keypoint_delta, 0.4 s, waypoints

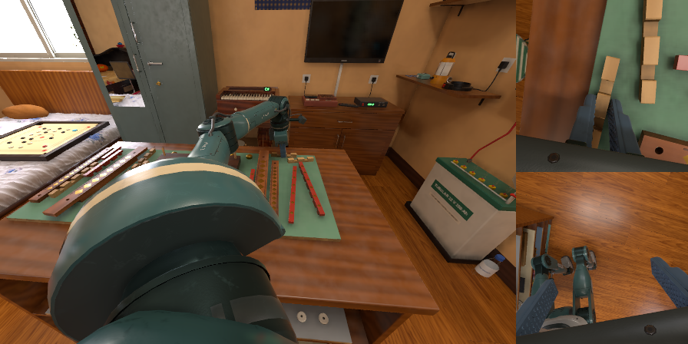R 427 89 -257, 0 100 0, 41 0 -91, 110. L 106 400 715, 18 98 12, -9 14 -99, 16. Base. Head 66 35. Camera 1231, 0 57 82, 100 0 0

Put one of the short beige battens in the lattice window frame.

R500500500 L500492500501499509499502491 B500500500
